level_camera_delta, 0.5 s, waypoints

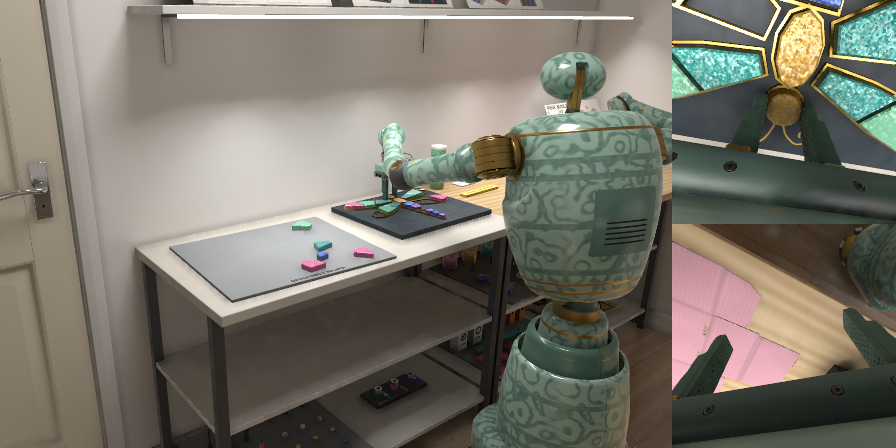R 941 485 2017, 0 100 0, -22 0 -98, 110. L 192 596 2052, 1 100 0, -79 0 -61, 33. Base. Camera 638, 0 32 95, 100 0 0

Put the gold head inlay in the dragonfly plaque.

R500500500 L500501500500500500515 B500499500
